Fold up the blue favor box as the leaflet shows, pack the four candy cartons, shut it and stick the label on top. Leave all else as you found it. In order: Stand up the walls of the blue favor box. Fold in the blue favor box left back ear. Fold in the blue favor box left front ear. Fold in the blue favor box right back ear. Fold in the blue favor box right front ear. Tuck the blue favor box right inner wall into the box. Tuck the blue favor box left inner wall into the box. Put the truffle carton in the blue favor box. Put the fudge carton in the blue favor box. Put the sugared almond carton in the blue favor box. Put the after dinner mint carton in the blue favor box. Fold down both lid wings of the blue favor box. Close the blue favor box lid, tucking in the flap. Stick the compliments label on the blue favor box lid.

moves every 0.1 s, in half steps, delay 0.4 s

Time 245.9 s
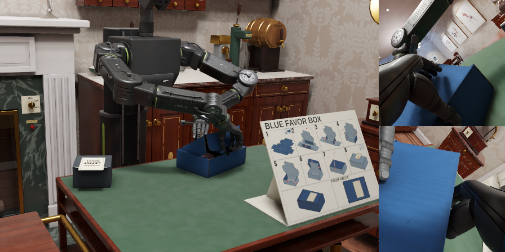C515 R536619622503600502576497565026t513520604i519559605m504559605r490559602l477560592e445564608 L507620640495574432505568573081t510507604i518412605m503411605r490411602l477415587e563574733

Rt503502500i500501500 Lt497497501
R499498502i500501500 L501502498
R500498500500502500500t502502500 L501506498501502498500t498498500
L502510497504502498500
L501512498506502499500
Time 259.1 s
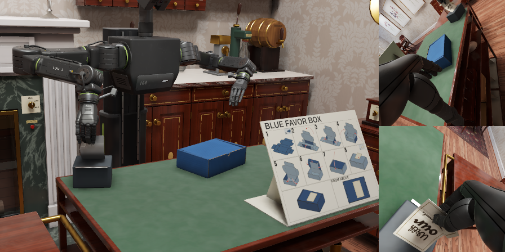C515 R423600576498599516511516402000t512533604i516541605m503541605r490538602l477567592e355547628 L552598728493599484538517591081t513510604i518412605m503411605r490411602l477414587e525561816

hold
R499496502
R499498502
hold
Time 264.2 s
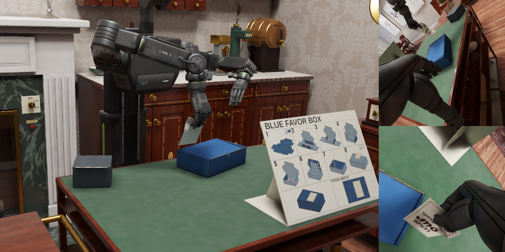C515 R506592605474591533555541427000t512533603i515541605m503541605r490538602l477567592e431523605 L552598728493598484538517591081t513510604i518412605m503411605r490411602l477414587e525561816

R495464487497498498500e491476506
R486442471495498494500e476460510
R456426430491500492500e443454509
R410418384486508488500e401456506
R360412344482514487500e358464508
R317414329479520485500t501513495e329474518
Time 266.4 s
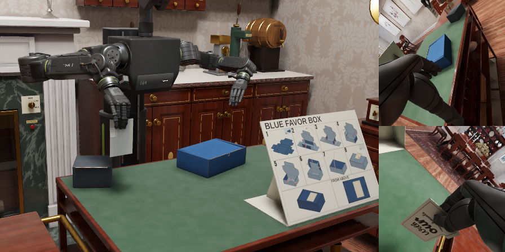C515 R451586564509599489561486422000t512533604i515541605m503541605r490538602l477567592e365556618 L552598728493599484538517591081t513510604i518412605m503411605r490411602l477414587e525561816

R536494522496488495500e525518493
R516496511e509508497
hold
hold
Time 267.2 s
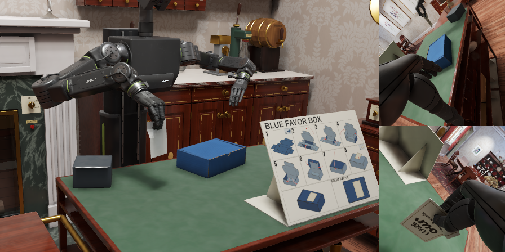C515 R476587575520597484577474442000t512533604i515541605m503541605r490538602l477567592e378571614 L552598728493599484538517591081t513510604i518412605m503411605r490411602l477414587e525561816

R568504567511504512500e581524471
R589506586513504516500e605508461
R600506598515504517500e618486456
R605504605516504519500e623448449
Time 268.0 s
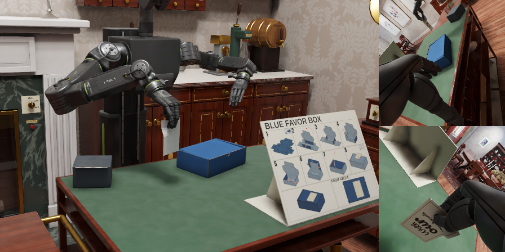C515 R488589587513599491577484438000t512533604i515541605m503541605r490538602l477567592e393575608 L552598728493599484538517591081t513510604i518412605m503411605r490411602l477414587e525561816

R579506614541504546500e656376513 Le501502498
R578508615545504548500e660396533
R576514618542502544500e654416548
R573520616535502537500e640436558
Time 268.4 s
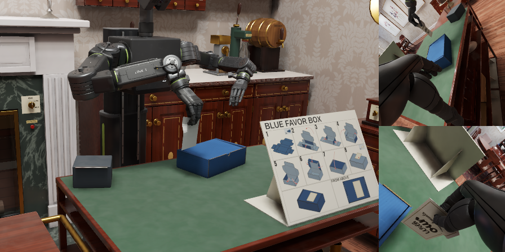C515 R505590605498600503577503436000t512533604i515541605m503541605r490538602l477567592e414558600 L552598728493599484538517591081t513510604i518412605m503411605r490411602l477414587e525561816

R560526600523502523500e610452555
R545528580e580466546
R525522549505500503500
hold
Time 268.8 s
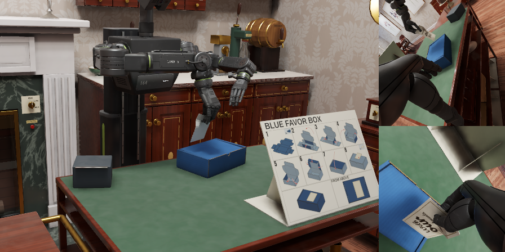C515 R517592624474593526571537440000t512533604i515541605m503541605r490539602l477567592e439541603 L552598728493599484538517591081t513510604i518412605m503411605r490411602l477414587e525561816

hold
hold
hold
R498512503498498499500e507496505
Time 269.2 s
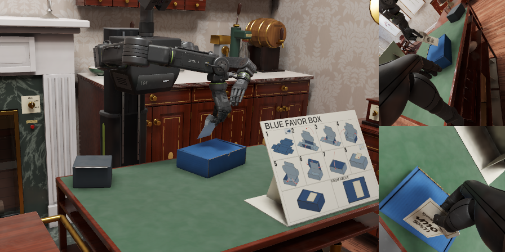C515 R525596638464586535565550443000t512533604i515541605m503541605r490539602l477567592e453534611 L552599728493598484538517591081t513510604i518412605m503411605r490411602l477414587e525561816

R499524504e510486510
R503534502500496500500e517484514
R508536498e523492516
R516538487502496501500e526506515
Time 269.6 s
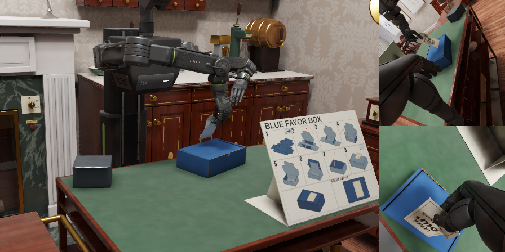C515 R526597639464586536566550444000t512533604i515541605m503541605r490539602l477567592e454534611 L552598728493598484538517591081t513510604i518412605m503411605r490411602l477414587e525561816

R521540480502498504500
R524542475504500505500
R524544475505500506500
R522548479505500506500
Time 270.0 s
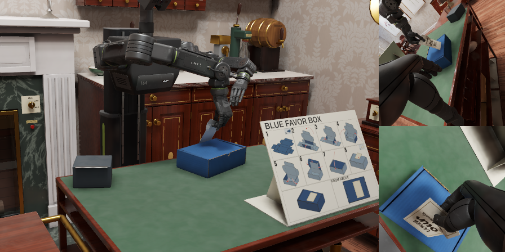C515 R526601639464586535567550445000t512533604i515541605m503541605r490539602l477567592e456532613 L552598728493598484538517591081t513510604i518412605m503411605r490411602l477414587e525561816

R517550483505500506500
R512552486504500505500
R507550490505500503500
R503536495503500502500
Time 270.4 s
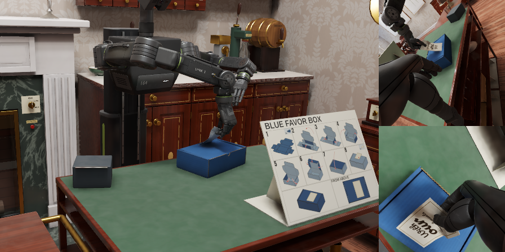C515 R530608636461585536565553446000t512533604i515541605m503541605r490539602l477567592e461536615 L552598728493598484538517591081t513510604i518412605m503411605r490411602l477414587e525561816

hold
hold
R497502501
R497500501
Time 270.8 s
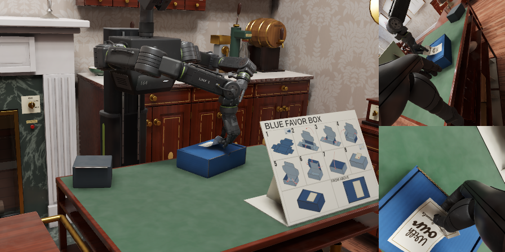C515 R533616633458582539564557448000t512533604i515541605m503541605r490539602l477567592e464543617 L552598728493598484538517591081t513510604i518412605m503411605r490411602l477414587e525561816

hold
R497498501497500498500t500510497i501491496m500497498
R493498500486502485500t500503499i501497499m500499499
R486496500473502472500t500499500i500501500m500501500r500501500
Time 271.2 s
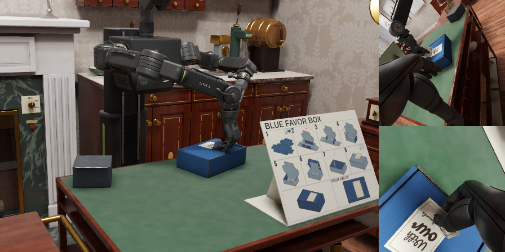C515 R533618633457581540563558449000t512533604i515541605m503541605r490539602l477567592e465545618 L552598728493598484538517591081t513510604i518412605m503411605r490411602l477414587e525561816

R483496503464502460500i500502500m500501500r500502500l500502500
R481496506460502455500t500498500i499503500m500502500r500503500l500503500e465466476
R483500510459504454500t500498500m500502500r500503500l500503500
R484504513459504454500t500494500i499508500m500508500r500506500l500506500
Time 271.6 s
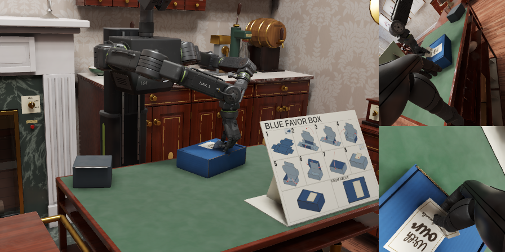C515 R533619633459583538564556447000t512532604i516541605m503542605r490539602l477567592e465545618 L552598728493598484538517591081t513510604i518412605m503411605r490411602l477414587e525561816

R485508514460502455500t501489500i500516500m500513500r500515500l500510498
R486508513465502459500t501484501i500522500m501515500r500518500l500512496
R493504507471502465500t501481500i502524498m501515500r500520501
R497500501476502471500t500485500i502525497m500515500r500517500l500507497
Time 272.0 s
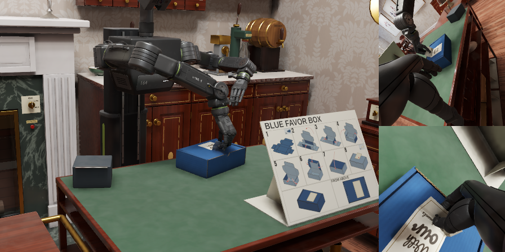C515 R532619633478596519572529437001t512530604i515543605m503544605r490541602l477570592e459539614 L552598728493598484538517591081t513510604i518412605m503411605r490411602l477414587e525561816

R503498495482502477500i503521497m500511500r500510500l500506497
R506498487487500484500t499489500i503515498r500506499l500504498
R505502482491500492500t500492500i501496502l500501500e503502502
R507504473t500493500i500489503l500498501
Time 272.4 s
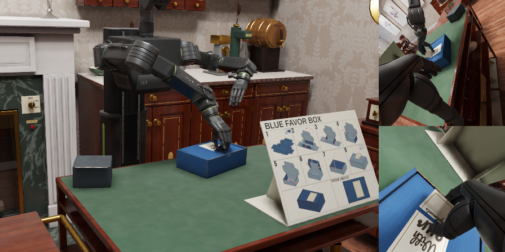C515 R531620634501600499575499433032t513516604i515563605m503560605r490560602l477581589e457539613 L552598728493598484538517591081t513510604i518412605m503411605r490411602l477414587e525561816

R510504465l500497502
R511506456t498503500i499496501
R513506453t497512501i499497501m500498500l500494503
R514506456t498521499i499493500m500496499l500490504
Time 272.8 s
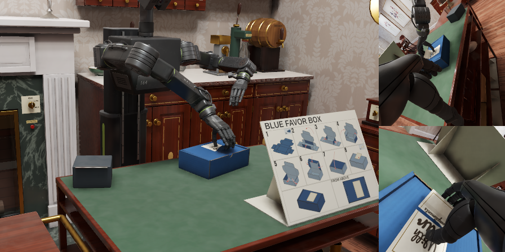C515 R532619632511599491573486434058t513506604i519581602m503570605r490571602l477586587e457540612 L552598728493598484538517591081t513510604i518412605m503411605r490411602l477414587e525561816

R513504463t499528497i500489499m500494499l500490503
R514504473t500522497i500491499m500496499
R519500494t499490501i500505501m500504501l500498500
R527498517i500508501
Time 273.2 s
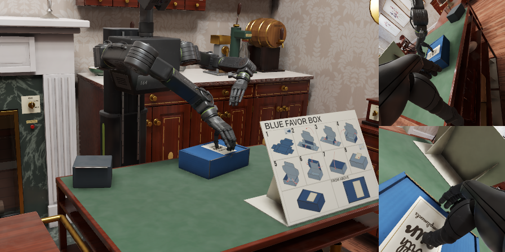C515 R534619627511599491573486434057t515502604i518572605m503570605r490571602l477582589e456540612 L552598728493598484538517591081t513510604i518412605m503411605r490411602l477414587e525561816

R532496534e527530517
R531500546t500490500e527540517
R511500551t501493500
R485500553t502494500
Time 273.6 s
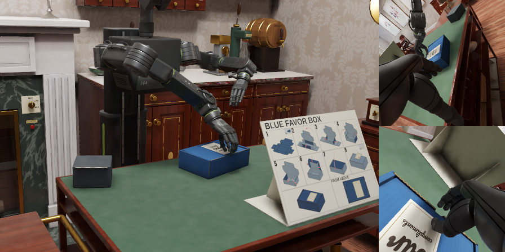C515 R536620622511599490573485434028t514525603i517563605m503566605r490571602l477572592e456541612 L552598728493598484538517591081t513510604i518412605m503411605r490411602l477414587e525561816

R462500554
R447500556t502495500
R440500555e492498494
R437500552e493494495
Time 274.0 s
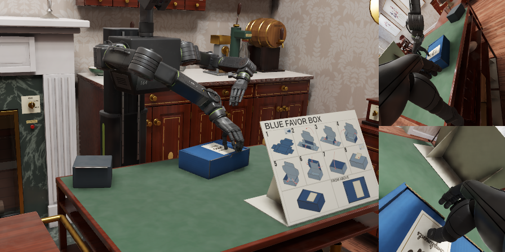C515 R541619628511599490573485434049t512509604i517570605m503571605r490571602l477573592e460545614 L552598728493598484538517591081t513510604i518412605m503411605r490411602l477414587e525561816

R435500538e493480495
R436500519e489472495 Le500504500
R438502491t499496500e476470486
R450502467e467478482
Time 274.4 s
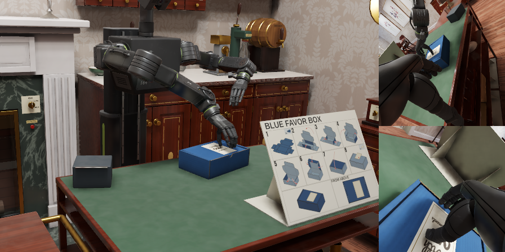C515 R535619637512599490573485434050t513508604i517570605m503571606r490571602l477573592e459546613 L552598728493598484538517591081t513510604i518412605m503411605r490411602l477414587e525561816

R478502448t498498500 Le499504502
R507504441e474506485
R530504443t496500500
R541504448t496504500
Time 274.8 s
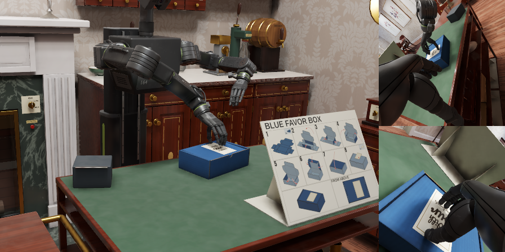C515 R526619641512599490573485434051t514507604i517570605m503571606r490571602l477573592e458542612 L552599728493598484538517591081t513510604i518412605m503411605r490411602l477414587e525561816

R532504461498500499500t497507501
Rt497509501
Rt498511501
Rt499513500
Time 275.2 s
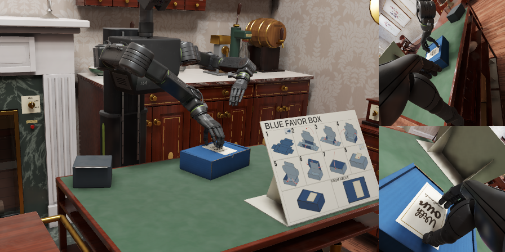C515 R525619634511599491573485434058t514500604i517570605m503571606r490571602l477573592e453541610 L552598728493598484538517591081t513510604i518412605m503411605r490411602l477414587e525562816

Rt500513500
Rt501513500
Rt501511500
hold
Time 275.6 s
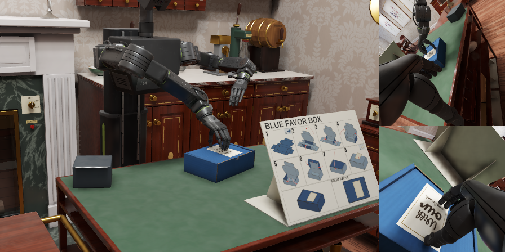C515 R529619629511599491573486434057t511501604i517570605m503571606r490571602l477573592e453542609 L552598728493598484538517591081t513510604i518412605m503411605r490411602l477414587e525562816

Rt502507500i500498500m500498500r500498500l500497500
R499496497t502506500i500495500m500495500r500495500l500494500
R502488497t502505500m500495500
R523486494504500505500i500495500m500495500r500495500l500496500
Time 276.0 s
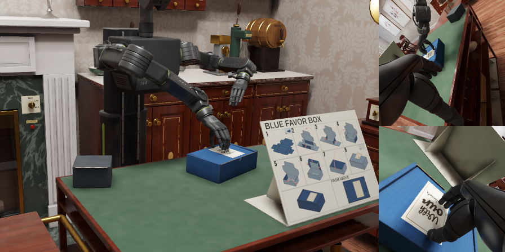C515 R529619629511599491573486434049t511509604i517570605m503571606r490571602l477573592e453542609 L552598728493598484538517591081t513510604i518412605m503411605r490411602l477414587e525562816

R549488493511500512500t501501500i500498500m500498500
R571494493516500519500t501509499i500494499m500496499
R578500493520500521500t500501500i500498500m500499500e547518530
R559512495516500516500i500501500e539532525
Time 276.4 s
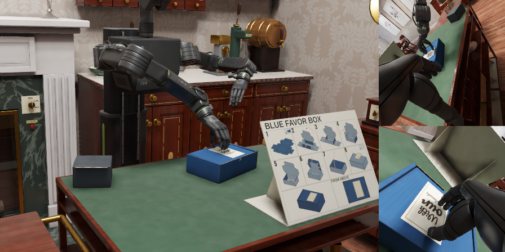C515 R529618629511599490573485434040t512513605i517566606m503566606r490567602l477567592e453542609 L552598728493598484538517591081t513510604i518412605m503411605r490411602l477414587e525562816

R534520497i500502500
R510522500
R500512500
R497496501
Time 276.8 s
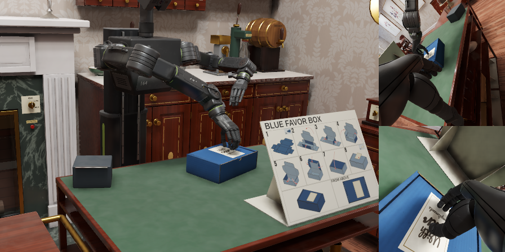C515 R539618628501600499574498433032t513518604i517562605m503563605r490565602l477566592e458541613 L552598728493598484538517591081t513510604i518412605m503411605r490411602l477414587e525562816

R495482497
R477480474
R454486451
R452502450e453492470
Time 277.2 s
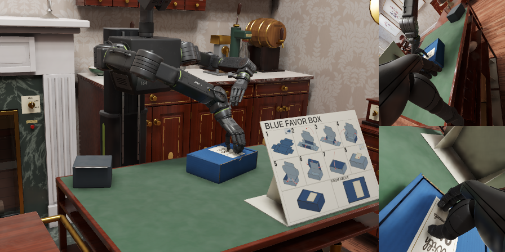C515 R542620628499600502574502433035t512516604i517563605m503564605r490565602l477566592e461546615 L552598728493598484538517591081t513510604i518412605m503411605r490411602l477414587e525562816

R465516466
R483520486
R495514497
hold
